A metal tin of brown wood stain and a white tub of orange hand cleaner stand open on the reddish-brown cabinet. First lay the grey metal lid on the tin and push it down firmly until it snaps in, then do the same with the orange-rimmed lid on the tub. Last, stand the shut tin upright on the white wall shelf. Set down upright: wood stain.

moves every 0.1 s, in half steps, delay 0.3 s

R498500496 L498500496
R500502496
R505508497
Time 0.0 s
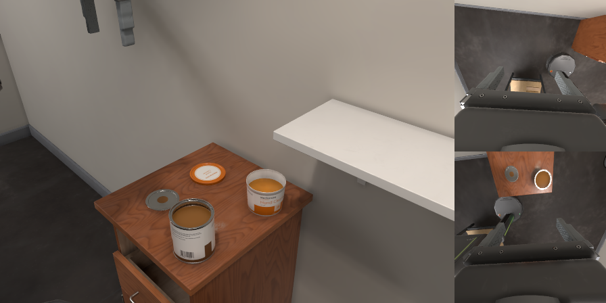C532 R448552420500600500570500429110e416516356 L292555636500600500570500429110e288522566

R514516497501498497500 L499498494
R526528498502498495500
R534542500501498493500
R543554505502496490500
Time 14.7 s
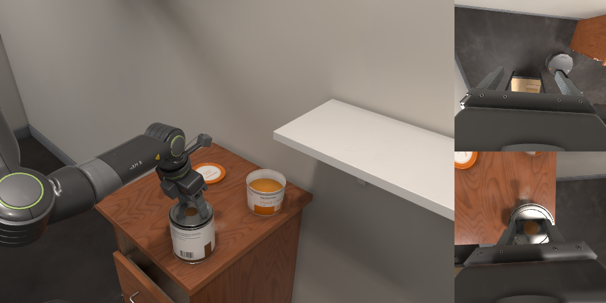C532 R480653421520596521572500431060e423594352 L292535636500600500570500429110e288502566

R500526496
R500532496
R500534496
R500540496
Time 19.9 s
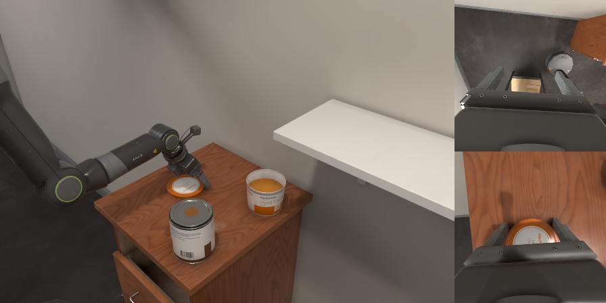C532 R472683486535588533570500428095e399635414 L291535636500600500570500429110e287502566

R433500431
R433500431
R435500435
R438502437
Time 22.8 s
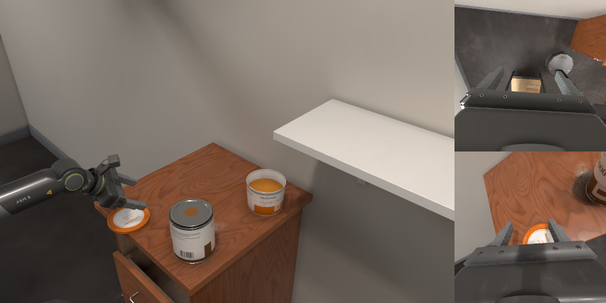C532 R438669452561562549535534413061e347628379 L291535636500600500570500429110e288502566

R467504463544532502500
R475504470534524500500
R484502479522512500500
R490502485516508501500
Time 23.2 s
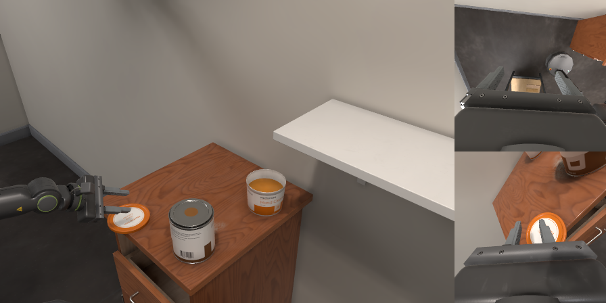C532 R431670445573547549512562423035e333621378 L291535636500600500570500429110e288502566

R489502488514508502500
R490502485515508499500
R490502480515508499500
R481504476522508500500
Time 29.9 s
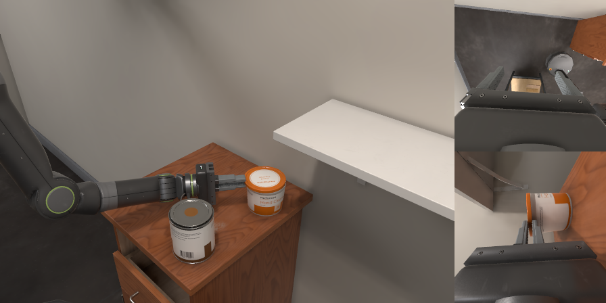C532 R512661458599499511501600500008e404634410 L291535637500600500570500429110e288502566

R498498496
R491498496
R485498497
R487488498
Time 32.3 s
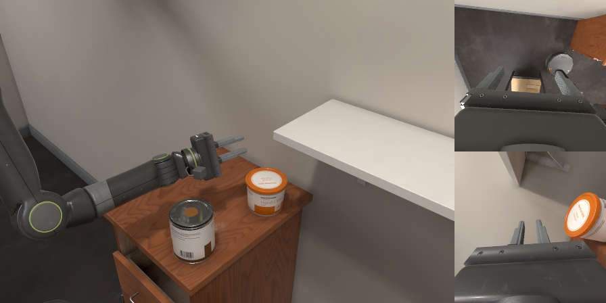C532 R511632462587491548526591469023e408629387 L292535636500600500570500429110e288502566

R507490505456472489536
R509496504452474491500
R510502502452476494500
R512510501449480497500
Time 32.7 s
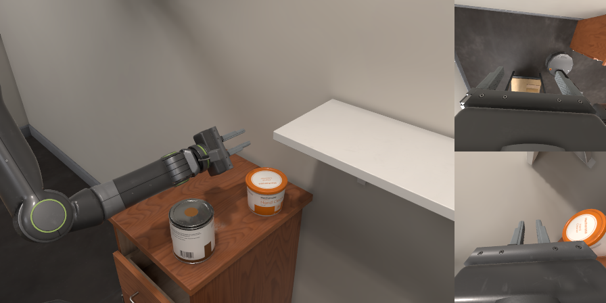C532 R512629463573502568544575450023e416621378 L292535636500600500570500429110e288502566

R516514501448484500500
R521524498448488504500
R524532499448492509500
R525538496447500512500
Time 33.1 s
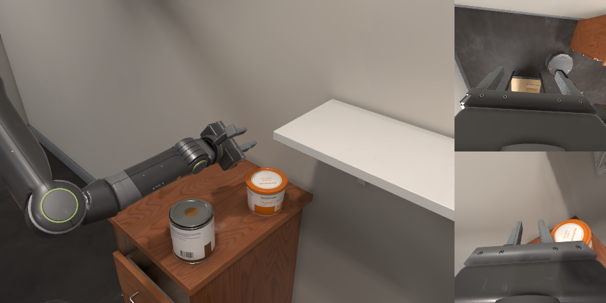C532 R515631464563524573554554435040e423615375 L292535636500600500570500429110e288502566

R528540492449506515500
R527538491451512519500
R524536490453518522500
R520536490457522527500
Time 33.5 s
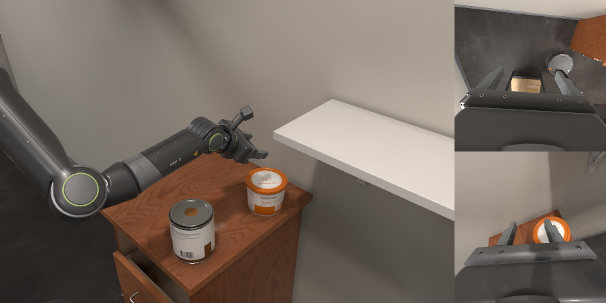C532 R522639463558559556553526419059e434611385 L292535636500600500570500429110e288502566

R515534490463524528500
R511540490470520525500
R510548493479514516500
R504548495490506507500
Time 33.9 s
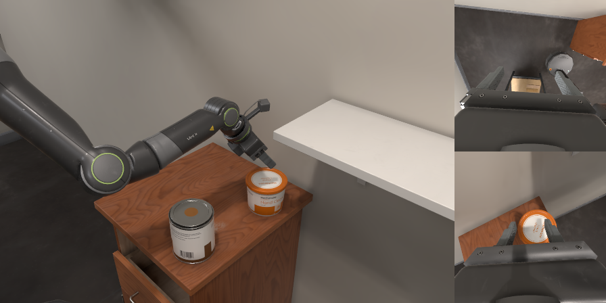C532 R526646462552580529539508408059e439611398 L292535636500600500570500429110e287502566

R500540496
R499522494
hold
hold
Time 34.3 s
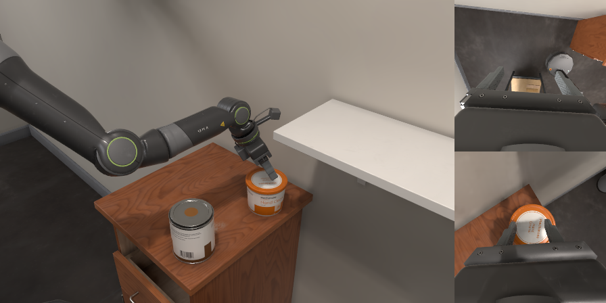C532 R528658461545588514531500405059e442609412 L292535637500600500570500429110e287502566

hold
hold
hold
R497498499
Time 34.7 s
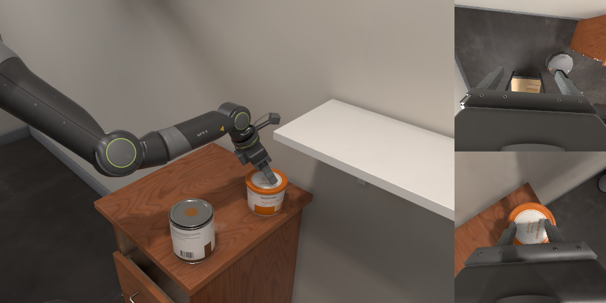C532 R528658460545588514531500405059e442610412 L291535636500600500570500429110e287502566

R497498499
R497498499
hold
hold
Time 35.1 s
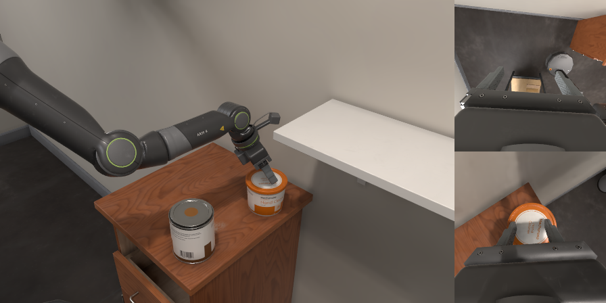C532 R528658461545588514531500405059e442610412 L292535637500600500570500429110e287502566

hold
R499500498
R499506498
R498510496
R498510496
R498510496
R498514496
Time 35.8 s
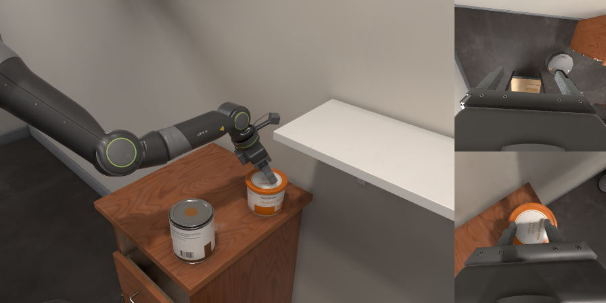C532 R528659461545588514531500405059e442610413 L292535637500600500570500429110e287502566

R498518496
R498522496499502503500
R498528496
R498532496
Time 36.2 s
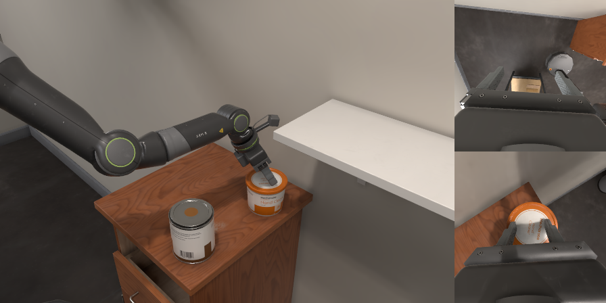C532 R528660461546588515531500405059e441610413 L291535636500600500570500429110e287502566

R498538496
R498542496
R498546496
R498550496
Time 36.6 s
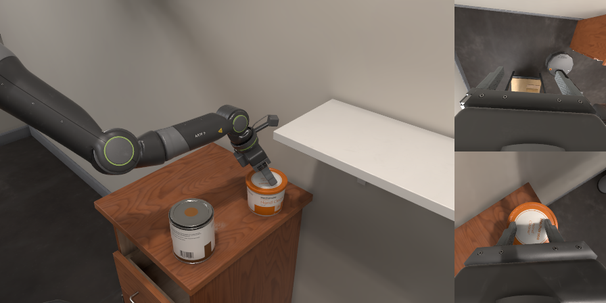C532 R528660461547587514530500405059e442610414 L290535636500600500570500429110e288502566

R498556496
R498560496
R509508500501500502500 L513500500
hold
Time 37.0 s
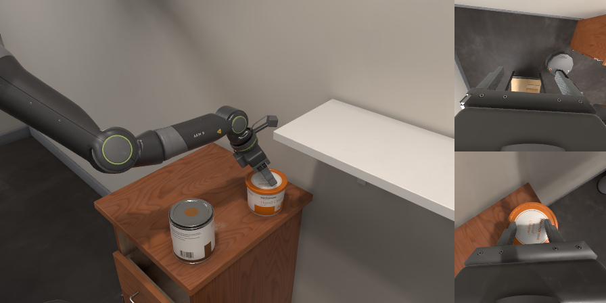C532 R528660461548587515530500405059e442610415 L290535636500600500570500429110e288502566

hold
R496508497 L496498493
R493508495
L494496492
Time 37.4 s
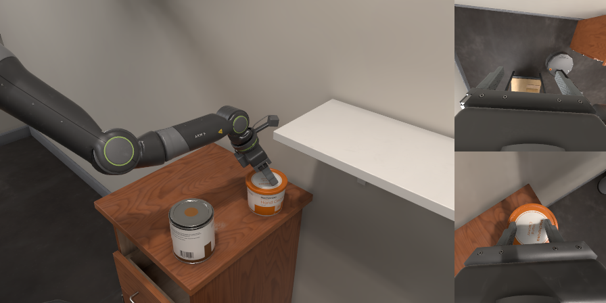C532 R530660462547587515530500405059e442610414 L292536637500600500570500429110e288503567

R493496495498500501540
R492470493500500500540
R483446484503500496540
R456442462502500495540
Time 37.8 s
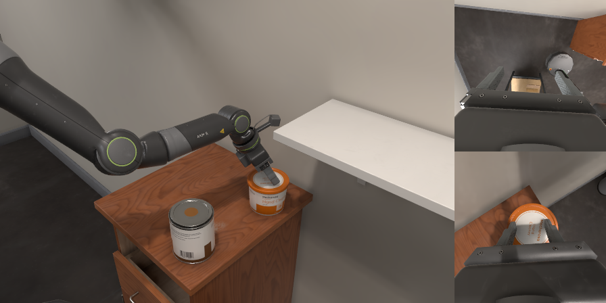C532 R530660462548586515530500405059e442610414 L291535636500600500570500429110e287502566

R429458442502500495540
R418480432503500496539
R414494430503500496500
R413500432502500495500
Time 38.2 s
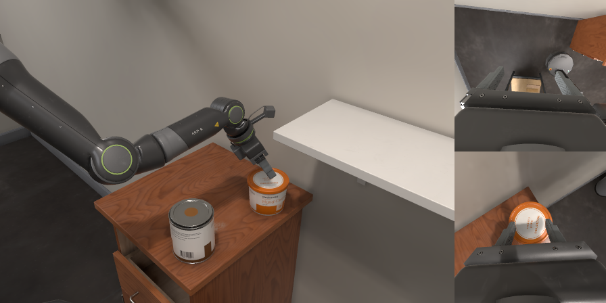C532 R523650457550585515530499405078e437613398 L292535637500600500570500428110e287502566

R413502432502500495500
R413500432503500496500
R412500431503498496500
R412498431502498495500 L499500494
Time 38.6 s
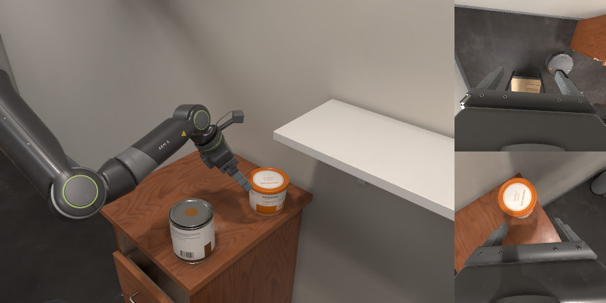C532 R504649442554583517530500405106e426613375 L291535636500600500570500429110e288502567

R412500431
R417500435501500497500
R431506446501500497500
R453512461501500497500
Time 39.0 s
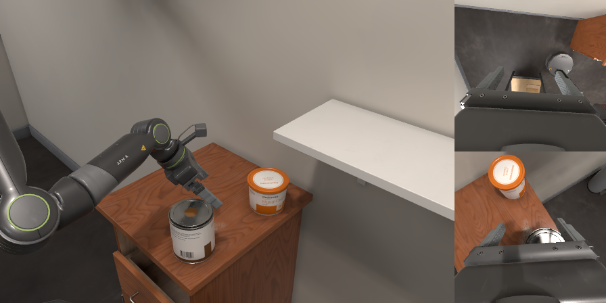C532 R488648429556581518531500405109e416607358 L292535637500600500570500429110e288502567

R473514478
hold
R498502496
hold
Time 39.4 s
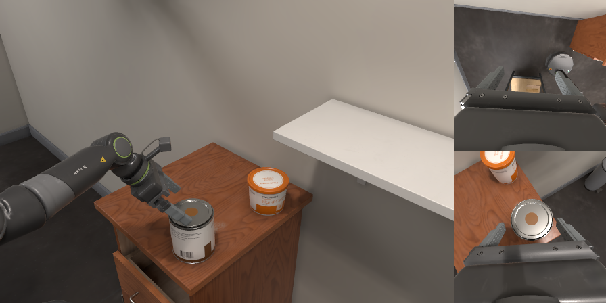C532 R472650417558579519531500405109e405597343 L291535636500600500570500429110e288503567

L497498495
hold
hold
R498502496
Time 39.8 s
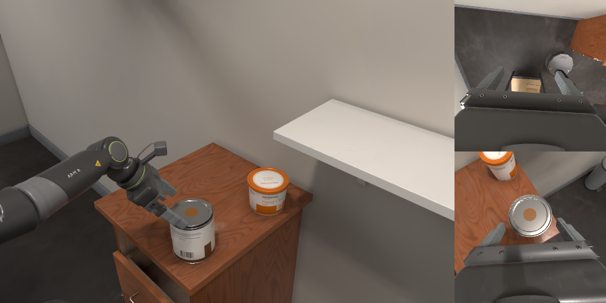C532 R472651417558579519531500405109e405597343 L292536636500600500570500429110e288503567

hold
hold
hold
R511518503501500497500
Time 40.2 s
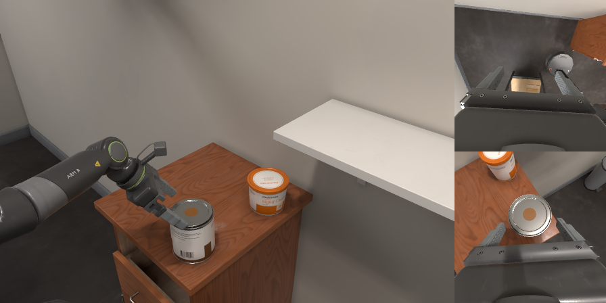C532 R471651417558579519531500405109e405597343 L291535636500600500570500429110e288502567

R522536509
R531544511
R532544510502500499500
R527540509
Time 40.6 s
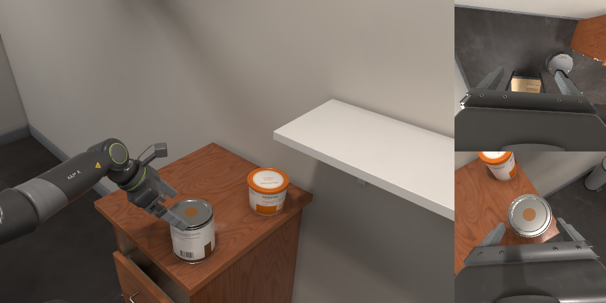C532 R472653417558579519531500405109e404600344 L291535636500600500570500429110e288502567

R521530505
R510514502
R502502499
hold
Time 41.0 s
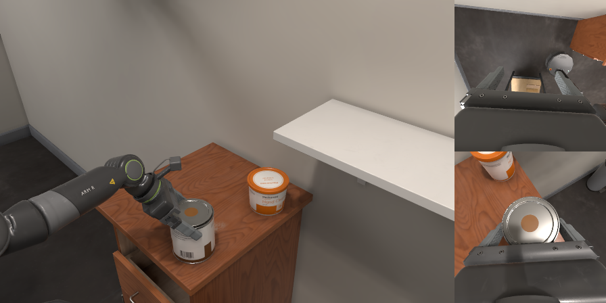C532 R480663420559578519531500405109e402611353 L292536636500600500570500429110e288502567

R499500498500502500475
hold
R499500498500500500500
hold
